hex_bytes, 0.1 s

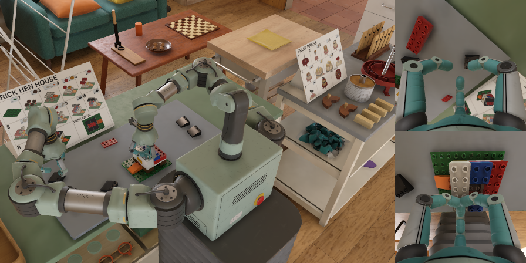R -143 1042 1055, -3 100 2, 98 2 20, 0, tips 0 -7 129, 7 3 130, -6 4 129. L -445 1014 936, 0 100 0, -95 0 -31, 32, tips 0 24 132, 21 -12 132, -20 -12 132. Base. Camera 1965, 4 65 76, 100 -6 0

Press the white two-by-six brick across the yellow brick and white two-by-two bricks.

8047FB7CE800800800FEF8007F47FD8008008008008008007FB805804800800800C69800800800800800800800800800800800800
